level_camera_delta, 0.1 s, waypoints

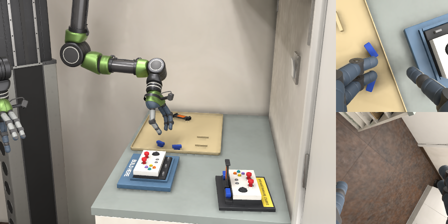R -493 530 1269, 37 82 -45, 52 -58 -63, 126, tips 0 -75 146, 12 74 147, -12 74 147. L -17 600 1572, 29 93 -21, -55 -1 -83, 41, tips 0 30 145, 12 -28 147, -12 -29 147. Base. Camera 1534, 0 32 95, 100 0 0

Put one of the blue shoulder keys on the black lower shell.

R500500500i500500500m500500500 L499513535496433537501t500501501i500500500m500500500 B501500500
